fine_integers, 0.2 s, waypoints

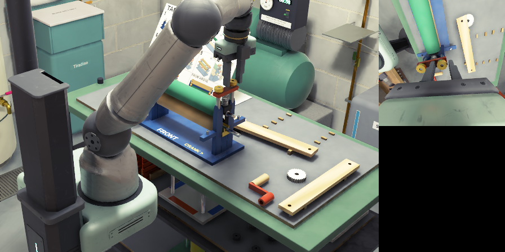R 447 -40 242, -1 1 -100, 99 -14 -1, 34. Base. Camera -645 -963 904, 62 61 -50, 71 -70 2
44653,-4011,24181,-23673,-20517,8,3361,0,0,0

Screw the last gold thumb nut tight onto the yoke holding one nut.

44589,-3937,24117,-12462,-28830,-29,3361,1,-37,0
